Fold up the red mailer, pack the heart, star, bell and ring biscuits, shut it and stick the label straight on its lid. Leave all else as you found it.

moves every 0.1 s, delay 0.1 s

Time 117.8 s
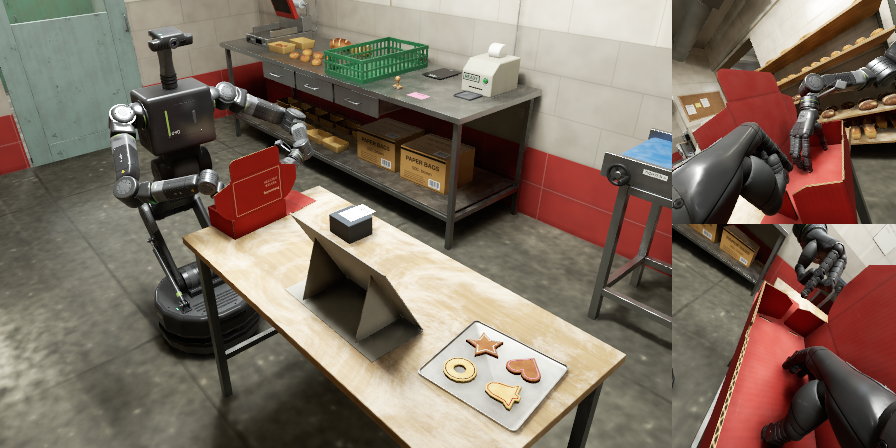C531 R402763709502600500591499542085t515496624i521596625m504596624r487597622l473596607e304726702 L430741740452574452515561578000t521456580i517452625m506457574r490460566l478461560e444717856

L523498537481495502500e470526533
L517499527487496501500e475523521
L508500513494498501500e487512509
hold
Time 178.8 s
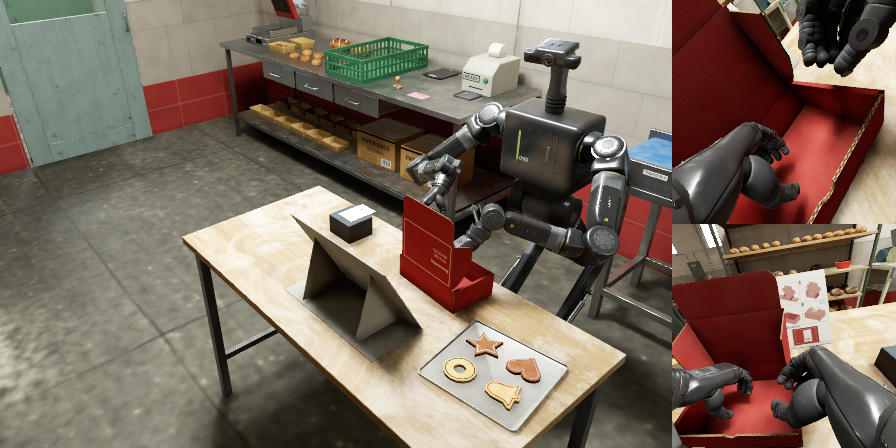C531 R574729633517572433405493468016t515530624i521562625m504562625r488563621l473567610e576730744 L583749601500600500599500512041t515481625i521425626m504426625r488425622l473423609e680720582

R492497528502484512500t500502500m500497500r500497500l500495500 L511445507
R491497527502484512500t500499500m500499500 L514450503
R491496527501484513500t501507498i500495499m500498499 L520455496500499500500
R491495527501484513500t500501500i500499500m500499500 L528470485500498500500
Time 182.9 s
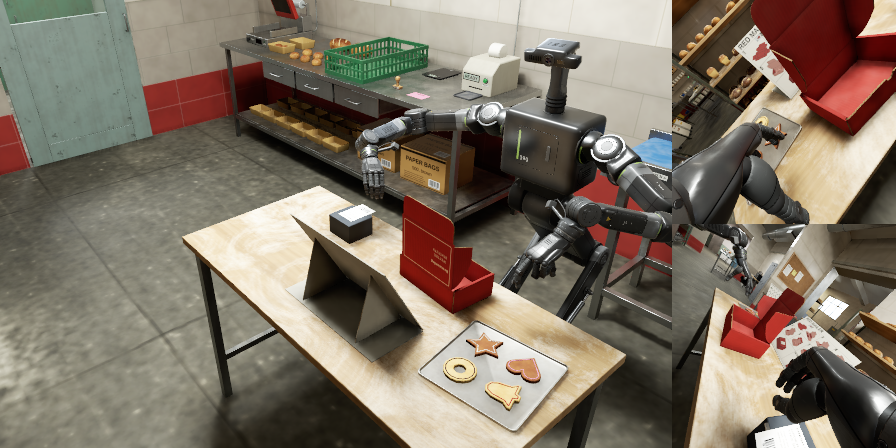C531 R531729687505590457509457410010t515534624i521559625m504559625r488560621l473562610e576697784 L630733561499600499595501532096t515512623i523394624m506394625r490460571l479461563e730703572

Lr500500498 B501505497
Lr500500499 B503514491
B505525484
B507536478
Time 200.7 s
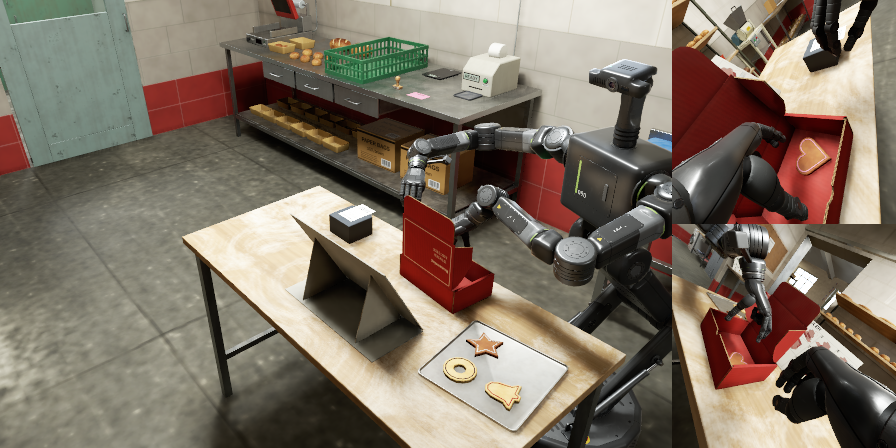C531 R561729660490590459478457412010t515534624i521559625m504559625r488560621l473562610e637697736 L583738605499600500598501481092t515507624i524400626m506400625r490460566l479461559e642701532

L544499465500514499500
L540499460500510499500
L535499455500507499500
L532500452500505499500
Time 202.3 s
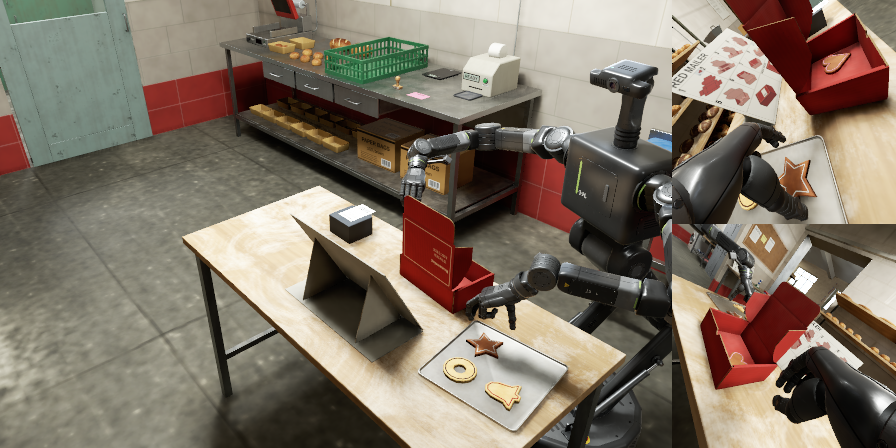C531 R561729660490591459478458412010t515534624i521559625m504559625r488560621l473562610e637697736 L594748533499600501589501455092t515507624i524400626m506400625r490460566l479461559e687699488

L494502489
hold
hold
hold
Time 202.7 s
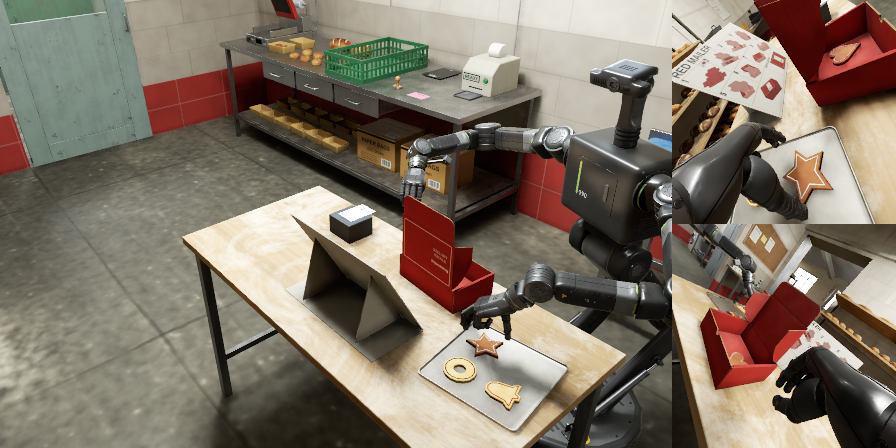C531 R561729660490591459478457412010t515534624i521559625m504559625r488560621l473562610e637697736 L591750528499600501589502454092t515507624i524400626m506400625r490460566l479461559e686700489

hold
L500499500
L500499501
hold
hold
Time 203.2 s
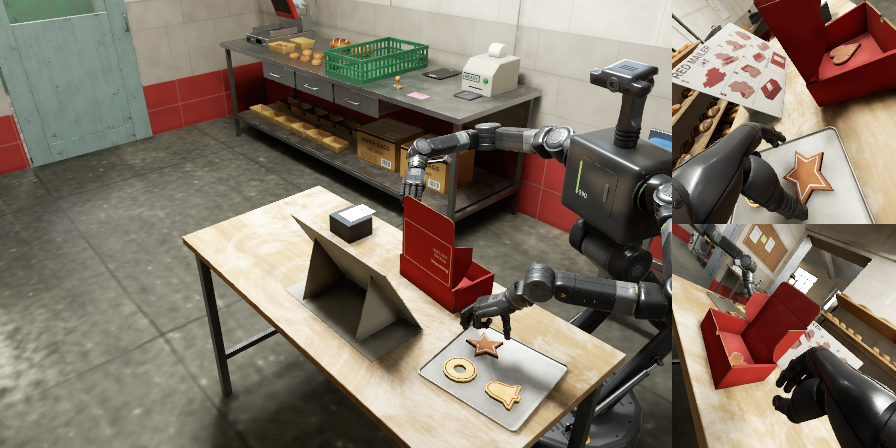C531 R561729660490591459478458412010t515534624i521559625m504559625r488560621l473562610e637697736 L591750528499600501589502454092t515507624i524400626m506400625r490460566l479461559e686700489

hold
L499513503
L497527505
L498533505
L499527502
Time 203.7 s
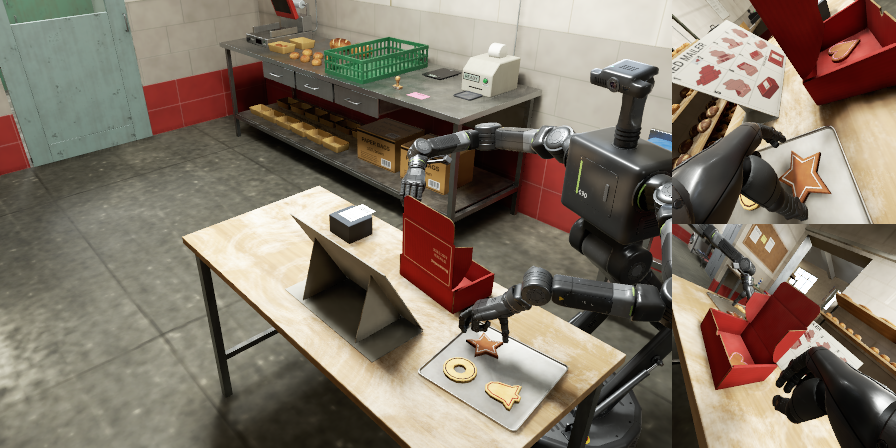C531 R561729660490591459478458412010t515534624i521559625m504559625r488560621l473562610e637697736 L590757530499600501589502454092t515507624i524400626m506400625r490460566l479461559e684704491

L501517500
hold
hold
hold
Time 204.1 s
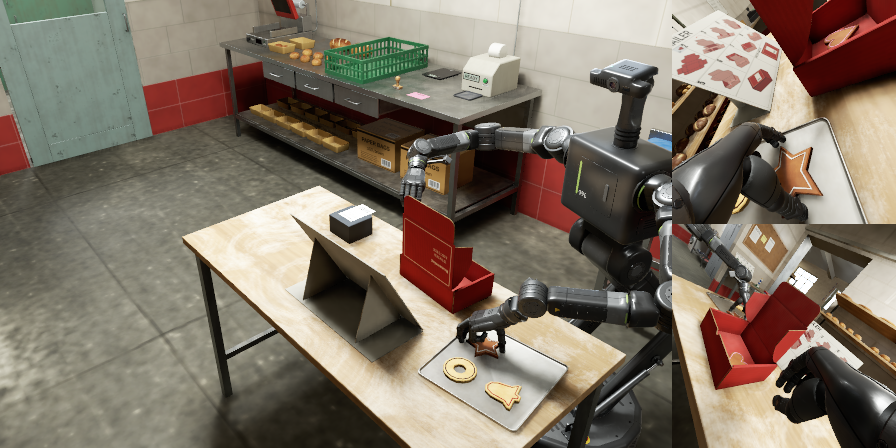C531 R561729660490591459478458412010t515534624i521559625m504559625r488560621l473562610e637697736 L590763530499600501589502454092t515507624i524400626m506400625r490460566l479461559e684705491

hold
Lt500497500i500502500m500503500
Lt500492500i500508500m500509500
Lt500488500i500511500m500512500
Lt500489500i500510500m500512500
Lt500489500i500510500m500512500
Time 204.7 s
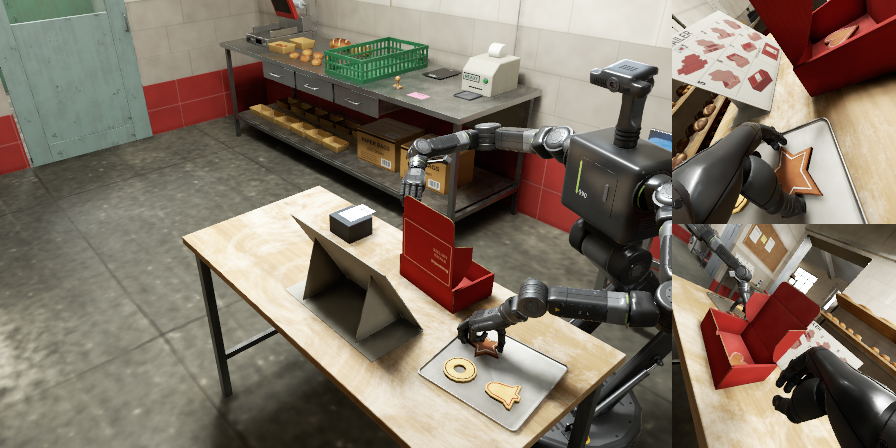C531 R561729660490591459478458412010t515534624i521559625m504559625r488560621l473562610e637697736 L590763530499600501589502454072t515497625i524410626m506410625r490460566l479461559e684705491

Lt500501500i500510500m500511500
Li500510500m500505500
Li499504500m501505500
Lt500499500i499505500m501504500
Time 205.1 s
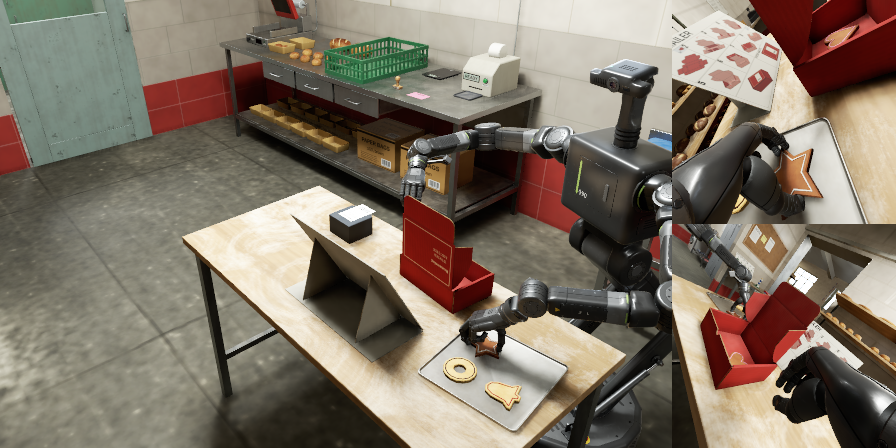C531 R561729660490591459478458412010t515534624i521559625m504559625r488560621l473562610e637697736 L590763530498600501589502455066t515499624i525417626m506419626r490460566l479461559e684705491

hold
hold
Lt500493501i499501499m500502499
Lt501487501i499504499m500504499r500500498l500499498
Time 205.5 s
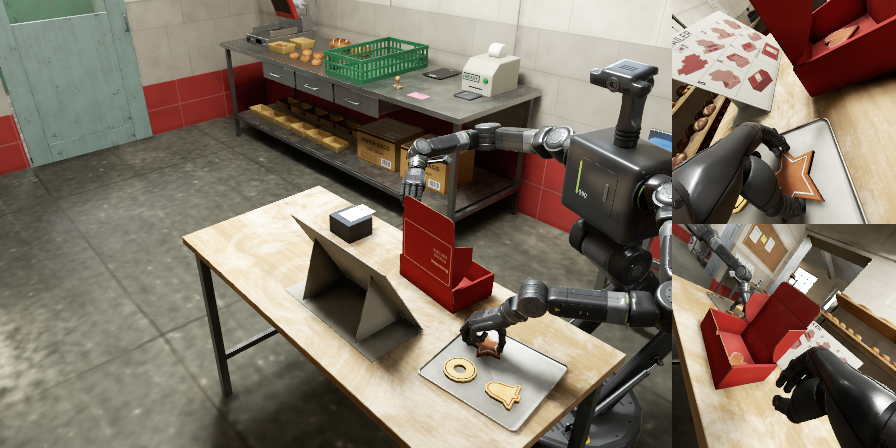C531 R561729660490591459478458412010t515534624i521559625m504559625r488560621l473562610e637697736 L590763530498600501589502455065t515500624i524419626m506421625r490460566l479461559e684705491

Lt501482501i499507499m500507498r500500497l501500497
Lt501482500r500500497l501499497
Lr500500497l501499498
Lr500500497l501500498
Lr500500497l500500498
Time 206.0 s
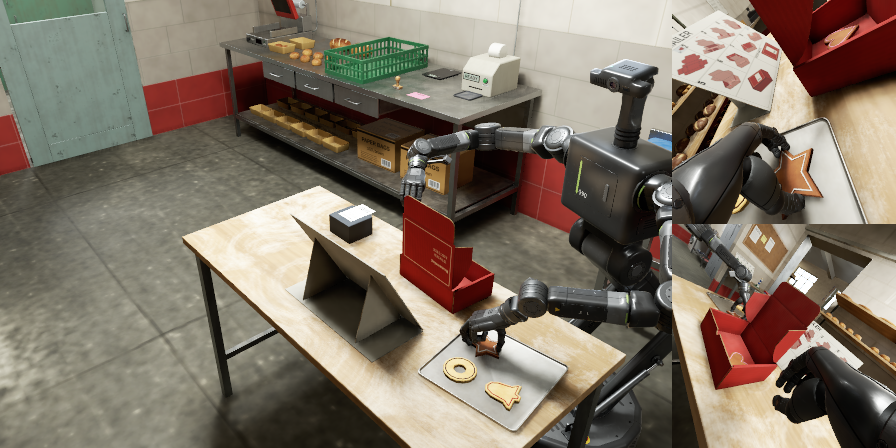C531 R561729660490591459478458412010t515534624i521559625m504559625r488560621l473562610e637697736 L590763530499600501589502455061t515496624i525419625m505421625r490460561l479460555e684705491

hold
Lr500499497l500500498
hold
Lr500499497l500499498
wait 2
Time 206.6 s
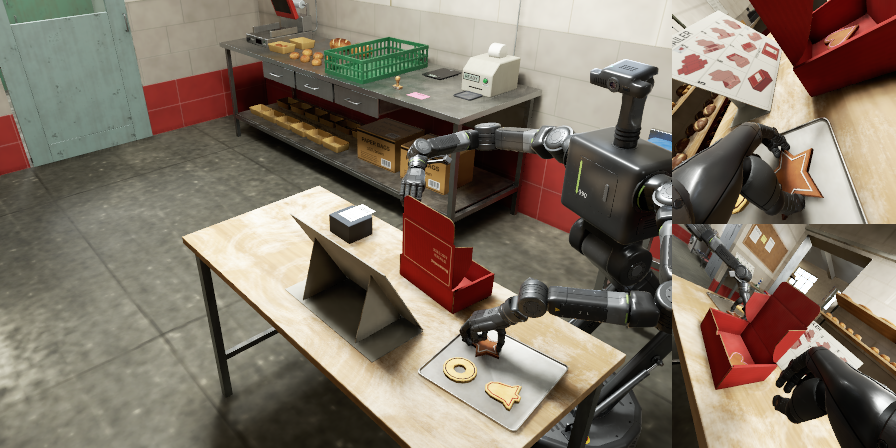C531 R561729660490591459478458412010t515534624i521559625m504559625r488560621l473562610e637697736 L590763530499600501589502454061t515496624i525419625m505421625r490459557l478459552e684705491

L501497500r500499499l500499499
L501488500
L501477499
L501471499
L502473499
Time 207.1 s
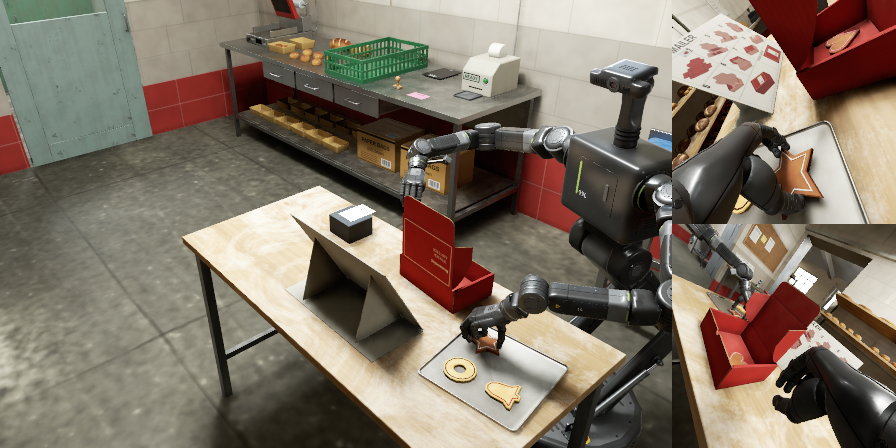C531 R561729660490591459478458412010t515534624i521559625m504559625r488560621l473562610e637697736 L590759530498600501589502454061t515496624i525419625m505421625r490458556l478458551e684704491

L501482500
hold
hold
hold
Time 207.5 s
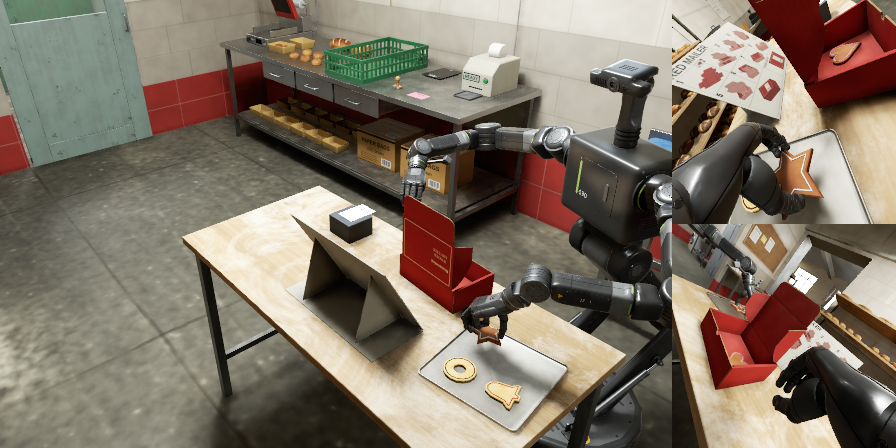C531 R561729660490591459478457412010t515534624i521559625m504559625r488560621l473562610e637697736 L590751530498600501589502454061t515496624i525419625m505421625r490458556l478458551e684701490

L515493515500499500500
L529486531e511492493
L538482539500498500500
L537482539
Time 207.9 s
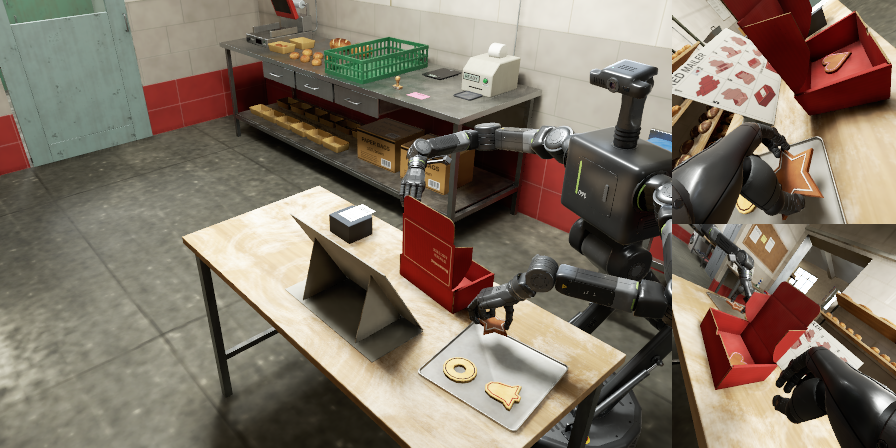C531 R561729660490591459478458412010t515534624i521559625m504559625r488560621l473562610e637697736 L599747540498600500590502456061t515496624i525419625m505421625r490458556l478458551e688699488

L537483539500498499500
L534484540
L527485543500498499500
L517486547
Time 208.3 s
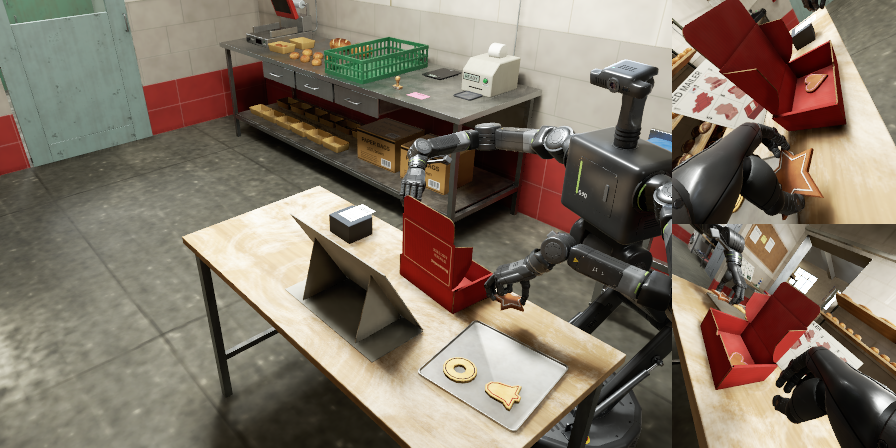C531 R561729660490591459478457412010t515534624i521559625m504559625r488560621l473562610e636697736 L612741557499600500591501458061t515496624i525419625m505421625r490458556l478458551e687699488

L501490550500499499500
L487494551500499499500e449505529
L478497550500498499500e448504534
L475498548500497500500e451504538
